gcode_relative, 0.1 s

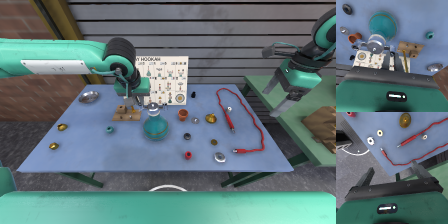R 419 -356 280, 0 1 -100, 94 -34 0, 110. L 478 118 222, 26 0 -97, 0 100 0, 12. Base. Head 0 48. Camera 133 -1 544, 67 0 -75, 0 -100 0

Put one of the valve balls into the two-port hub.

T2 G91 G1 X0.0 Y0.0 Z0.0 A0.0 B0.0 C0.0 S25.2
